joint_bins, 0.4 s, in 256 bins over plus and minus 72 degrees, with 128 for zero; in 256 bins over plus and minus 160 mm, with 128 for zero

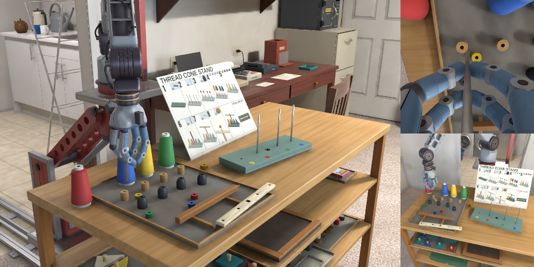R joints 38 46 93 0 41 -126, 685 -375 130, 0 0 -100, 3 100 0, 1, tips 18 -8 147, 18 9 146, -18 6 145, -18 -6 145. Torso joints 535. Base. Camera 1521 -1093 564, -61 73 -32, 77 64 0

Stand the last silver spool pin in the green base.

115 120 137 128 126 142 1 128 128 128 128 128 128 128 128 128 128 128 128 128 128 128 128
